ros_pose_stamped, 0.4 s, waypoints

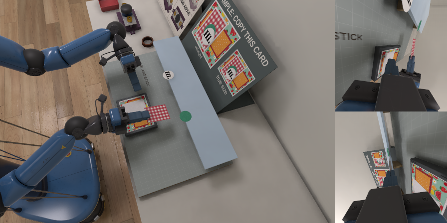R 605 -77 974, 97 0 -22, -22 0 -97, 0. L 609 62 945, 8 -84 -53, 4 -53 85, 0. Base. Camera 561 -385 1630, 17 41 -90, 95 -32 3
right_pose: {position: {x: 0.6050, y: -0.0771, z: 0.9744}, orientation: {x: -0.554, y: 0.552, z: -0.442, w: 0.440}}
right_gripper: {position: 0.0000}
left_pose: {position: {x: 0.6088, y: 0.0619, z: 0.9454}, orientation: {x: 0.874, y: 0.038, z: 0.025, w: 0.484}}
left_gripper: {position: 0.0000}
base: {forward: 0.0000, left: 0.0000, turn_left: 0.000}

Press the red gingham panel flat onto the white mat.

right_pose: {position: {x: 0.5471, y: -0.0139, z: 0.9443}, orientation: {x: -0.554, y: 0.550, z: -0.442, w: 0.442}}
left_pose: {position: {x: 0.6089, y: 0.0619, z: 0.9453}, orientation: {x: 0.874, y: 0.038, z: 0.025, w: 0.484}}
base: {forward: 0.0002, left: -0.0001, turn_left: 0.000}
